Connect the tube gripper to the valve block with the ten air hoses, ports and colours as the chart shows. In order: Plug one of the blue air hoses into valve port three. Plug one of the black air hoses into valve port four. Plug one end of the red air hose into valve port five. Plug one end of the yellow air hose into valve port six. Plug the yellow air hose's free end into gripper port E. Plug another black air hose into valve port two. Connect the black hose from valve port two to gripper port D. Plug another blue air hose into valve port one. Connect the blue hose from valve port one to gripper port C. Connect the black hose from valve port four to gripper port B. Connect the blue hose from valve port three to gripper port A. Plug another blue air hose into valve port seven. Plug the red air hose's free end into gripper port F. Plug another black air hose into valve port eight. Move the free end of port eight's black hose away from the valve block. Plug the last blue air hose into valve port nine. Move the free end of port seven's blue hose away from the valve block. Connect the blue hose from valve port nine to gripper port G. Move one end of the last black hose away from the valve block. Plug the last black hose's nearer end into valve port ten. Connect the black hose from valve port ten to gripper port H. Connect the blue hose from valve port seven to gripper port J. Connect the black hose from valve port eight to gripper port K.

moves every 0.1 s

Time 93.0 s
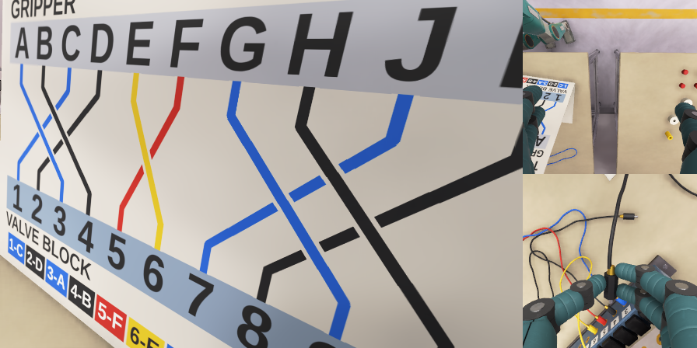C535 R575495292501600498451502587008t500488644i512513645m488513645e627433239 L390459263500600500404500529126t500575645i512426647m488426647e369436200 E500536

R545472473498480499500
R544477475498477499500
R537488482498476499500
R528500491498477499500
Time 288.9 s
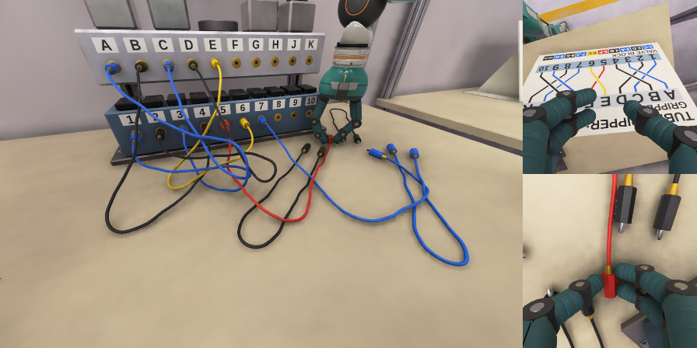C535 R542547349501600503404500529010t500486645i512513646m488514646e594460302 L383461222500600500400500494026t500522646i512479647m488479647e385437155 E480535

hold
hold
R501508499t500506498i500496499m500495499
R501506499t500512495i500491497m500490497
Rt500518492i500486495m500485495
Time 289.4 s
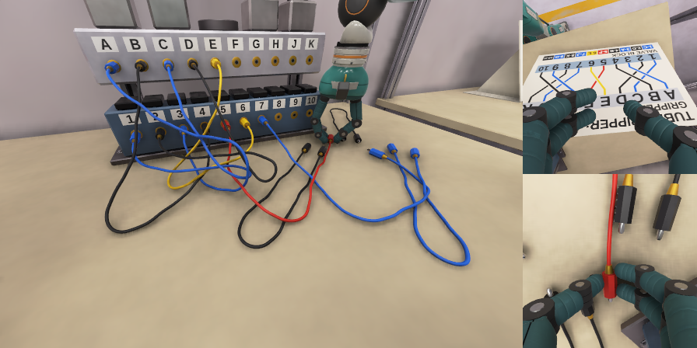C535 R542547349501600503404500529009t500486645i512513646m488513646e594460302 L383461222500600500400500494026t500522646i512479647m488479647e385437155 E480535

Rt500518492
hold
R502506499500500500500m500487494
hold
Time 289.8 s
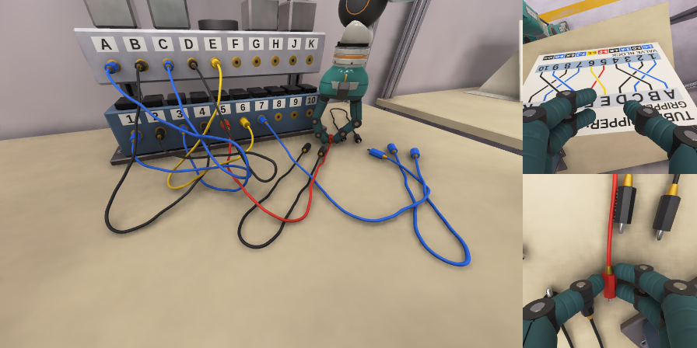C535 R542547349500600504404499529008t500487645i512512646m488512646e595460302 L383460222500600500400500494026t500522646i512479647m488479647e385437155 E480535

hold
R502498499
R501489499
R494475499500497500500t500515493i500488495m500489495
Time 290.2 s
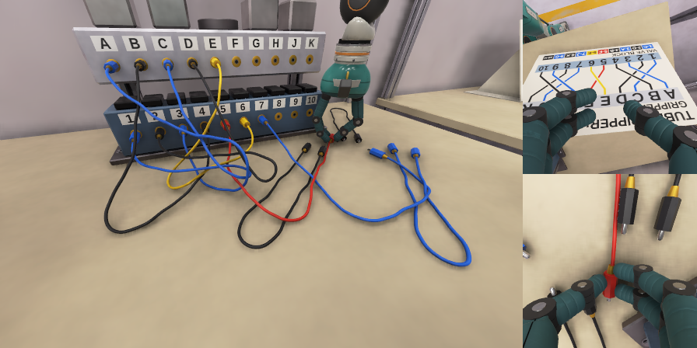C535 R542545348501600503404500529000t500494642i512508644m488508644e595459301 L383460222500600500400500494026t500522646i512479647m488479647e385437155 E480535

R487464496500494501500t500505498i500495499m500495499
R474462491500489501500t500502500i500497500m500497500e493481500
R465466488500484502500t500494505i500503503m500504503e486483503
R475481492500489501500t500496504i500500502m500501503
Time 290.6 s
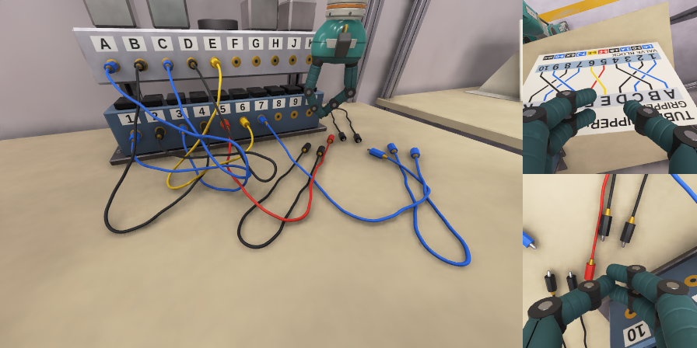C535 R532529345498600504401498513000t500496642i512505645m488506644e593452301 L383460222500600500400500494026t500522646i512479647m488479647e385437155 E480535

R491493498t500499503i500499502m500500502
Rm500497501
Rt500503499i500498499m500498499
R505503502500503500500t500501499i500499499m500500499 L500500500
